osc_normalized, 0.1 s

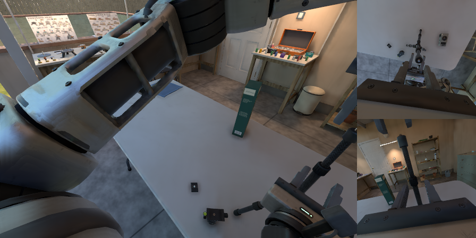R 420 -65 331, 98 -22 0, -22 -98 0, 42. L 439 -59 466, 1 1 -100, -21 -98 -1, 40. Base. Camera 108 53 623, 62 49 -61, 62 -79 0

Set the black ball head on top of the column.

[-0.020, -0.046, -0.046, -0.003, -0.026, 0.018, 0.24, -0.090, 0.062, -0.115, 0.033, -0.033, -0.098, 0.28, 0.000, 0.000, 0.000]
